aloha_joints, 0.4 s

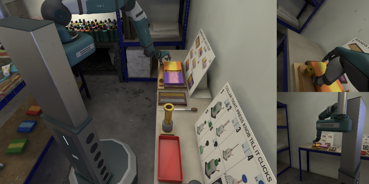R joints 25 86 76 -40 0, 668 -268 67, 32 -14 -94, 85 -40 35, 40, tips 15 9 124, 15 84 125, 6 44 74. Torso joints 898. Base. Camera -435 -659 735, 66 40 -64, 47 -88 -6
[0.439, 1.499, 1.332, -0.692, 0.007, 0.41, 0.015, 0.009, 0.124, 0.015, 0.084, 0.125, 0.006, 0.044, 0.074, 0.898, 0.000, 0.000, 0.000]

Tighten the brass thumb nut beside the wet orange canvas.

[0.425, 1.504, 1.314, -0.681, -0.003, 0.41, 0.015, 0.009, 0.124, 0.015, 0.084, 0.125, 0.006, 0.044, 0.074, 0.898, 0.000, 0.000, 0.000]
